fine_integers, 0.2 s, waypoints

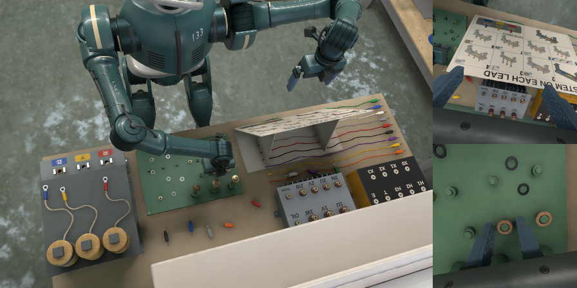R 421 85 798, -1 1 -100, 0 100 1, 31. L 330 349 1182, 0 0 -100, 0 100 0, 110. Base. Camera 763 -141 1987, -35 20 -92, 25 96 11
42097,8550,79831,35,-31319,-84,3122,32966,34916,118172,-26,31409,-12,11000,0,0,0

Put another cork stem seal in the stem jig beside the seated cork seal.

42088,8551,79826,32,-31311,-80,1622,32949,34896,118170,-26,31412,-10,11000,-4,1,0
